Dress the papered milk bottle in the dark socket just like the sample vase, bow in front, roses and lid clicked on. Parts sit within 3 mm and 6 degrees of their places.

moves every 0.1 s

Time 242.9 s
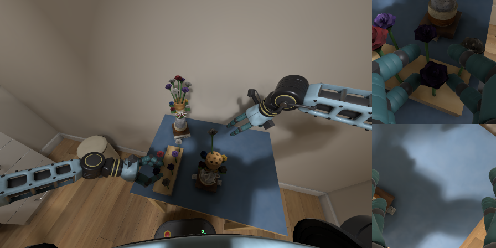C551 R562602339490595529594500533112t518435631i519565631m481564631r481435631e622538271 L474629302587548509512498401027t519521631i519478631m481480632r481521631e378563252

hold
Lm500506499r500494499
Lm500506498r500495498
Lm500505498r500495498
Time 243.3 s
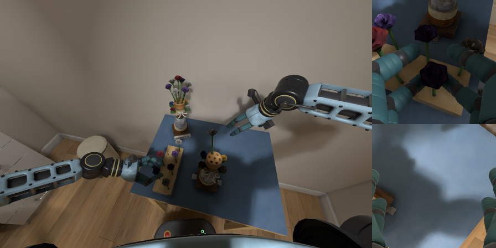C551 R562602339490595529594500533112t518435631i519565631m481564631r481435631e622538271 L474629302587548509512498401027t519521631i519478631m481487630r481514630e378563252

Lm500505498r500495498
Lm500505498r500495498
Lm500505498r500495498
Lm500505498r500495499
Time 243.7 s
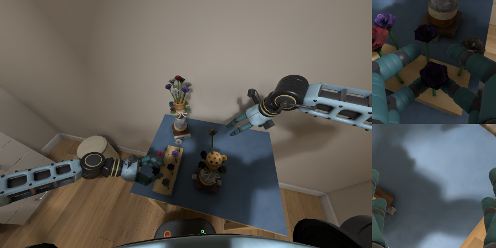C551 R562602339490595529594500533112t518435631i519565631m481564631r481435631e622538271 L474629302587548509512498401027t519521631i519478631m481491628r481510628e378563252

Lm500505498r500495498
hold
hold
L500488499m500505498
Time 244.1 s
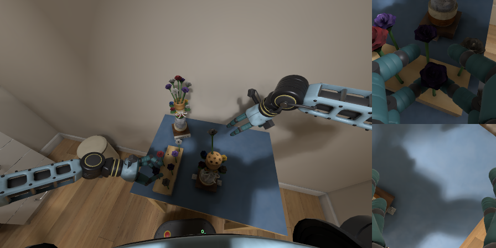C551 R562602339490595529594500533112t518435631i519565631m481564631r481435631e622538271 L474629302587548509512498401027t519521631i519478631m481491628r481509628e378563252

L501475500
L501462500501503501500
L502456500502506501500
L504448501503511502500
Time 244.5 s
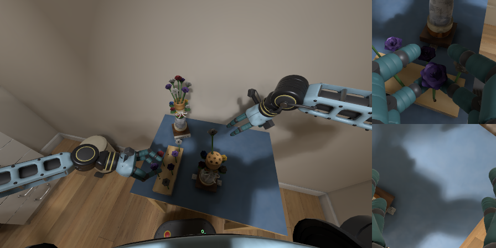C551 R562602339490595529594500533112t518435631i519565631m481564631r481435631e622538271 L475616302587549506508499400027t519522631i519478631m481492628r481509628e377558250

L508444501504515503500
L518445500505518503500
L530449498505519503500e510492534
L542455496505519503500e517491547
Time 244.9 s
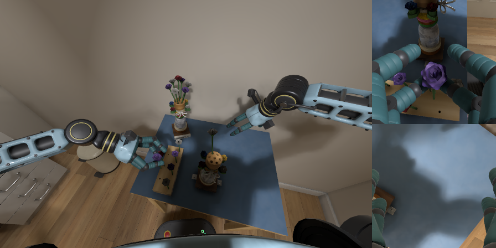C551 R562602339490595529594499533112t518435631i519565631m481564631r481435631e623538271 L482597302584553491486505401027t519522631i519478631m481492628r481509628e378554256

L548459495505519504500
L552461494504519504500
L553461493504519503500
L553462493505518503500
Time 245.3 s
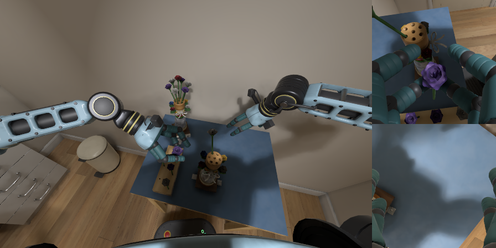C551 R562602339490595529594499533112t518435631i519565631m481564631r481435631e622538271 L500583300577558474463508407027t519522631i519478631m481492628r481509628e388550276

Re500500500 L552462493505518503500e548480550
L550464493505518503500e552477544
L548468492504517502500
L544479487504516502500
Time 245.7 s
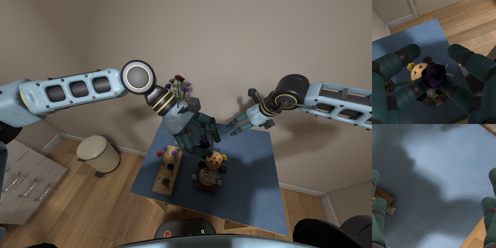C551 R562602339490595529594499533112t518435631i519565631m481564631r481435631e622538271 L517571297567563462443511419027t519522631i519478631m481492628r481509628e406542292

L539490482504514501500
L531501478504512501500
L524506479504510500500
L514506484
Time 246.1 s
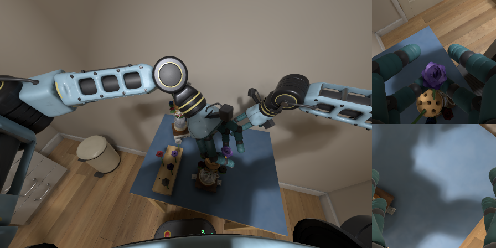C551 R561602339490595529594500533112t518435631i519565631m481564631r481435631e622538271 L528571290560566455431514429027t519522631i519478631m481492628r481509628e420540299

hold
hold
hold
L499500499500500500500
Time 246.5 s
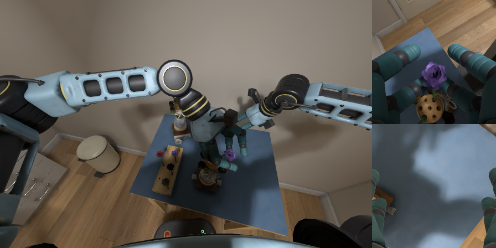C551 R561602339490595529594500533112t518435631i519565631m481564631r481435631e622538271 L529571289560566455431514429027t519522631i519478631m481492628r481509628e422541299

L499500499
hold
L500502500500500501500
L500504501500499502500
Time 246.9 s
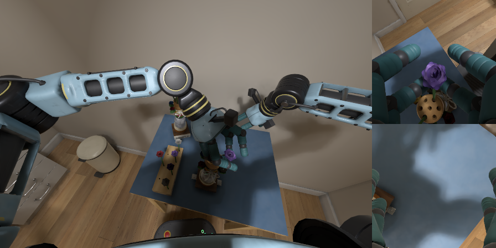C551 R562602339490595529594500533112t518435631i519565631m481564631r481435631e622538271 L530572290559567455431514429027t519522631i519478631m481492628r481509628e422541299

L500507502
L499508501
L499509501
L498509501
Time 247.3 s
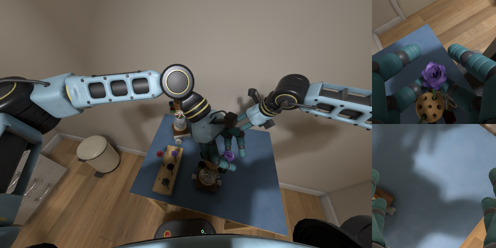C551 R561602339490595529594500533112t518435631i519565631m481564631r481435631e622538271 L530575291559567455431513429027t519522631i519478631m481492628r481509628e422541300

L498511502e499504500
L498512502500500500500e499503500
L498509502
hold
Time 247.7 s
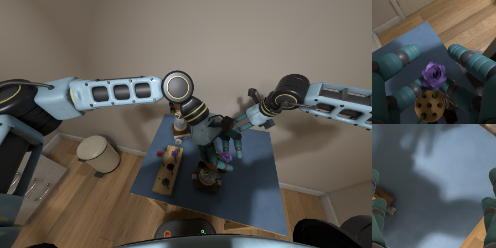C551 R562602339490595529594500533112t518435631i519565631m481564631r481435631e622538271 L529579292559567455431513429027t519522631i519478631m481492628r481509628e422543300

L499501499
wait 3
Lm500503499r500497499
Lm500501500r500499500
Lt500501500i500499500m500499500r500501500
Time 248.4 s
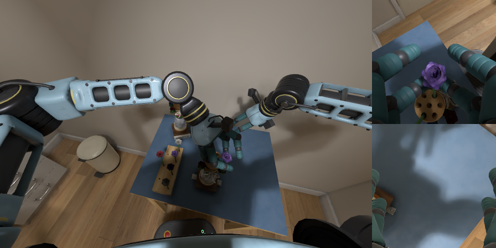C551 R562602339490595529594500533112t518435631i519565631m481564631r481435631e622538271 L529579292559567455431513429027t519522631i519478631m481491628r481509628e422543300

Lt500504500i500496500m500497500r500503500
Lt500503500i500497500m500496500r500504500
Li500499500
Lm500491502r500508502
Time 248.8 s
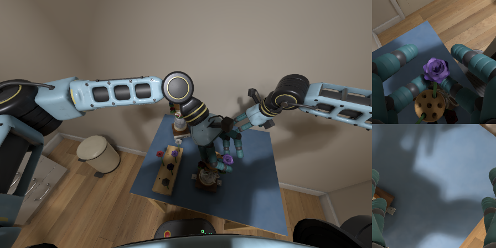C551 R562602339490595529594500533112t518435631i519565631m481564631r481435631e622538271 L529579292559567455431513429033t519525631i519476631m481488628r481513628e422543300

Lt500499500m500490502r500509502
Lm500491502r500508502
Lr500506502
Lm500496501
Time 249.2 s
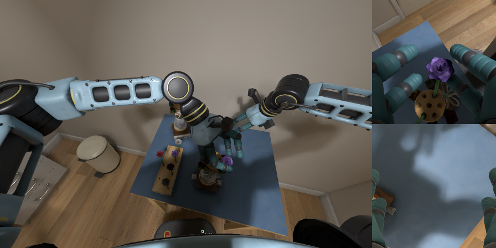C551 R562602339490595529594500533112t518435631i519565631m481564631r481435631e622538271 L529579292559567455431513429031t519524631i519476631m481478631r481522631e422543300

hold
hold
L492492504t500499500i500501500m500500501
L486484509m500501500
L482475512m500501500
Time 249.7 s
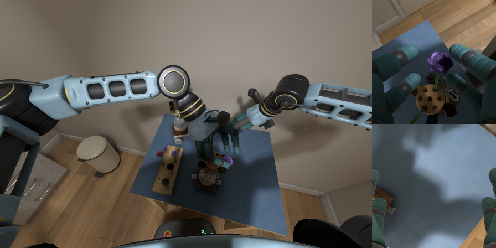C551 R561602339490595529594500533112t518435631i519565631m481564631r481435631e622538271 L527576294559567455431513429030t519523631i519477631m481477631r481523631e421542299

L483473510
L484479506499499500500
L483490500498498499500
L475508494497495498500
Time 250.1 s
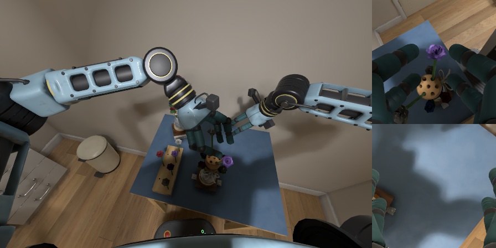C551 R562602339490595529594500533112t518435631i519565631m481564631r481435631e622538271 L521569296560566455432512427030t519523631i519477631m481477631r481523631e416541297

L465523489495492498500e458515480
L456536490494490497500e451521473
L452542494493489496500e451524466
L451546498493488496500
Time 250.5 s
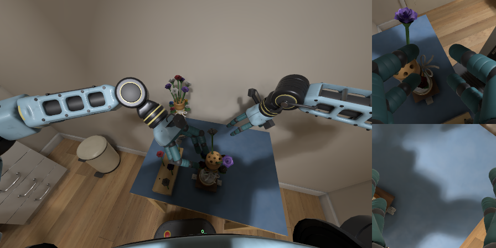C551 R562602339490595529594500533112t518435631i519565631m481564631r481435631e622538271 L506582294568560459443509419030t519523631i519477631m481477631r481523631e400547289

L451547501493488496500
L451548501493488496500
L452548501493488496500
L455550498493488496500
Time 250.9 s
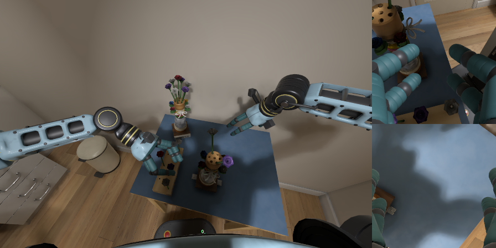C551 R562602339490595529594500533112t518435631i519565631m481564631r481435631e622538271 L490599295578553465457505410030t519523631i519477631m481477631r481523631e386557272

L460551494493488497500
L468546492495490497500e487509470
L477536492496492498500e492506479
L487522494e496503489
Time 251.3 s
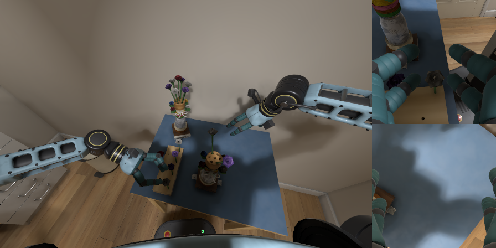C551 R562602339490595529594500533112t518435631i519565631m481564631r481435631e623538271 L479614293584547472468500405030t519523631i519477631m481477631r481523631e381561261

L495510496499498500500e499502496
hold
hold
hold
L502513500t500498500i500502500m500502500r500498500
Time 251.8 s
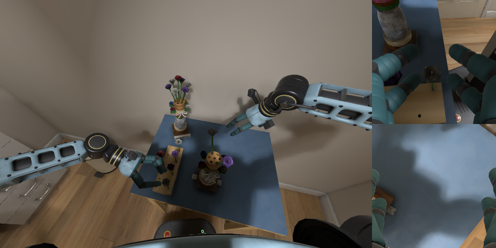C551 R562602339490595529594500533112t518435631i519565631m481564631r481435631e622538271 L478616292584547472469500405030t519523631i519477631m481477631r481523631e380561259

L505527500499500500500t500499500i500501500m500501500
L509532499i500501500r500499500
L511527498
L514519495
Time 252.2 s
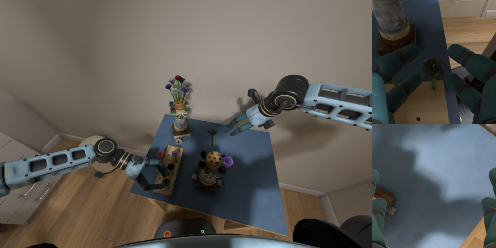C551 R562602339490595529594500533112t518435631i519565631m481564631r481435631e622538271 L481625292584546471468499405027t519522631i519478631m481478631r481522631e383566262

L515513494
L511507495
hold
hold
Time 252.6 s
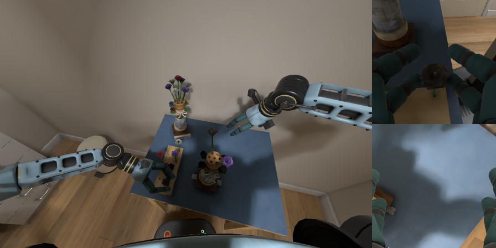C551 R562602339490595529594500533112t518435631i519565631m481564631r481435631e622538271 L485629291584547472469499405027t519522631i519478631m481478631r481522631e385569264

hold
Lm500502501r500497501
Lm500506499r500494499
hold
Lm500506499r500494499
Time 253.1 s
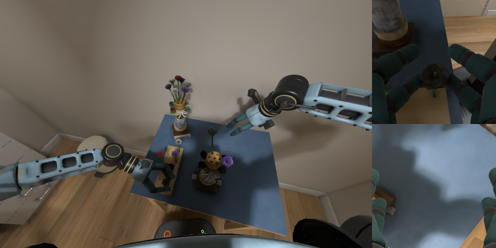C551 R562602339490595529594500533112t518435631i519565631m481564631r481435631e622538271 L485629291584547472469499405027t519522631i519478631m481482631r481517631e385569264

Lm500506498r500494498
Lm500505498r500495498
Lm500505498r500495498
Lm500505498r500495498
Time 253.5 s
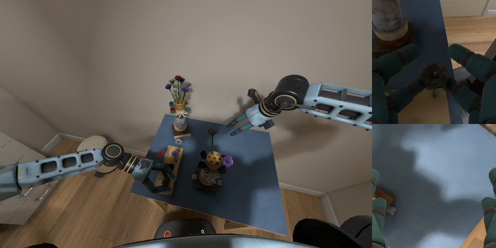C551 R562602339490595529594500533112t518435631i519565631m481564631r481435631e622538271 L485629291584547472469499405027t519522631i519478631m481488629r481512629e385569264

Lm500505498r500495498
Lm500505498r500495498
Lm500505498r500495498
hold
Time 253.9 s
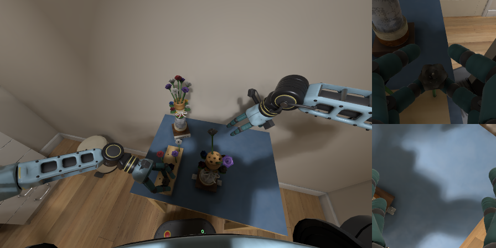C551 R562602339490595529594500533112t518435631i519565631m481564631r481435631e622538271 L485629291584547472469499405027t519522631i519478631m481491628r481509628e385569264

hold
L500488499
L500474499e495486500
L502462499501501500500
L505456498502502499500
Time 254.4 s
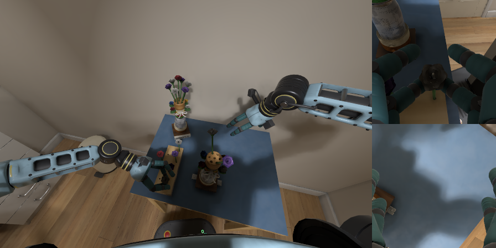C551 R562602339490595529594500533112t518435631i519565631m481564631r481435631e622538271 L485622291584547472469499405027t519522631i519478631m481491628r481509628e383565264

L510449497504503497500
L514442496506504495500
L516439496507505495500
L518438497507505495500e501484508
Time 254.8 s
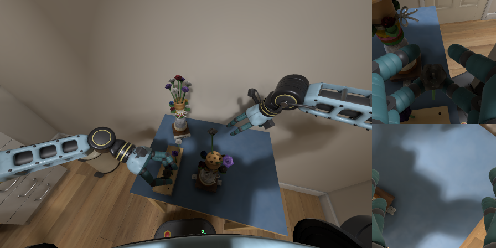C551 R562602339490595529594500533112t518435631i519565631m481564631r481435631e622538271 L489602290584546471465507407027t519522631i519478631m481491628r481509628e382559264

L523439501506505494500e507486517
L528442505506505494500e511487524
L534448511506506494500e518490533
L538455514506505494500e524491537
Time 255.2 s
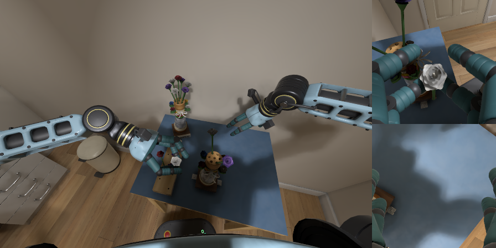C551 R562602339490595529594500533112t518435631i519565631m481564631r481435631e622538271 L498582292585543469459516410027t519522631i519478631m481491628r481509628e385554271

L541465510506505494500
L541475503505504495500
L538486495504503495500
L533493492503502496500
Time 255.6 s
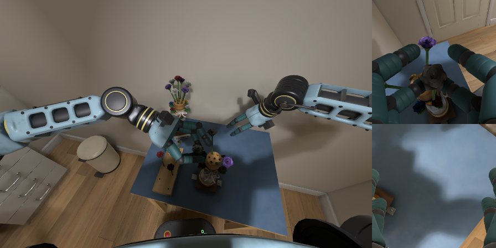C551 R562603339490595529594500533112t518435631i519565631m481564631r481435631e622538271 L512572294585541467455524414027t519522631i519478631m481491628r481508628e395553283

L521498493502501497500
hold
hold
L499500498
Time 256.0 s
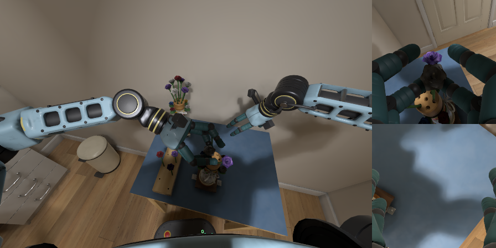C551 R562603339490595529594500533112t518435631i519565631m481564631r481435631e622538271 L518572293586539466455526415027t519522631i519478631m481491628r481508628e398553287

hold
hold
hold
L500503500
L499506500
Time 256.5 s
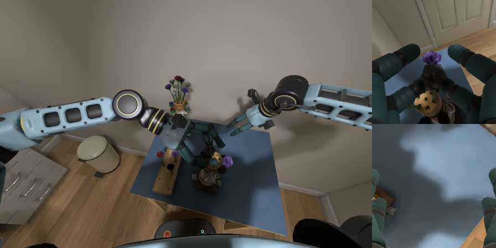C551 R562603339490595529594500533112t518435631i519565631m481564631r481435631e622538271 L518572293586539467455526415027t519522631i519478631m481491628r481508628e398554287

L500508500
L500507500
L501508501
L501509501
